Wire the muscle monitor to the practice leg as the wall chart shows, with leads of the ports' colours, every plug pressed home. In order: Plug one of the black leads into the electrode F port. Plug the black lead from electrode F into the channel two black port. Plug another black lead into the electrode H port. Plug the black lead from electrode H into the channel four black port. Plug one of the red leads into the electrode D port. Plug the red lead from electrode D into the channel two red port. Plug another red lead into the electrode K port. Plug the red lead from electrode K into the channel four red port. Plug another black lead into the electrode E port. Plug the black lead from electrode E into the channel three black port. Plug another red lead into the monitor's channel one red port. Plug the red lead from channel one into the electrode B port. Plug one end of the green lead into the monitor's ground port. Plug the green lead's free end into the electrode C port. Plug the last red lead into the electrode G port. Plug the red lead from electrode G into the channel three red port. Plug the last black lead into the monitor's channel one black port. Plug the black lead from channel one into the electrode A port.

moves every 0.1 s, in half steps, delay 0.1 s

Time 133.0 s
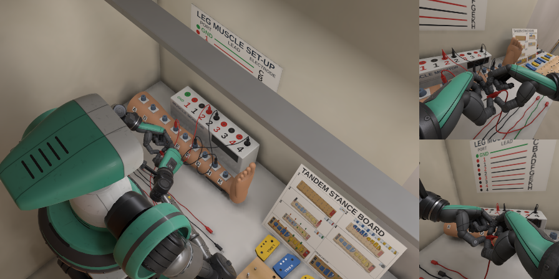C554 R476854490464565567566468567005t518529607i519554608m507544574r490540566l479539559e523830369 L475856488529571436409499458002t518466606i519444608m507455562r490457555l478458551e370828463

Rt501508497i501495497m500500497r500500497l500500498 L492480517t500504500i499495500
Rt501509496i501492495 L490472525t499505501i498490500m500501505r500502504l500502504
Rt500508497m500500497r500500497l501500497 L488474525t500503500i499491500m500501506r500501503l500501503
Rt500508496i502490495m500500497r500500497 L492482517t500501500i500496500m500500507r500502506l501502506
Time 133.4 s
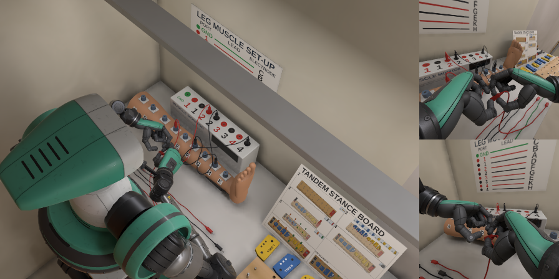C554 R475854490464565567566468568002t518533606i519555608m507544572r490540563l479539558e523830369 L474853491529571436409499458009t518471607i518438608m507456564r490457556l478459551e369827465

Rt500508496m500500497r500500497l501501497 Lm500500506l501500503
Rt500509495m500500497r500500497 L500498502m500500505r500500502l500500503
Lr500500502l500500502
Rt500510495i502488494m500500497r500501497l500500498 Lm500500502r500500502
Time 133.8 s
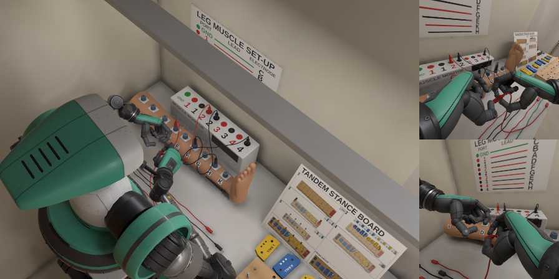C554 R475854490464565567566468568001t518533607i519555609m507544568r491540560l479540555e523830369 L473850493529571436409499458012t518472607i518434608m507456572r490459562l478460557e369826466

R506496501498500498500t501516491i504483489m500500497r499501498 L496500502504500498500
R518490500494500495500t502522486i504478483m500500497l500501498 L491502507508500499500r500500502l501500501
R538484500487498491500m500500497r499501499l500501499e541470512 L481510514516498500500
R559478498479496486500l500501499e559454516 L470518519526496501500r500500502
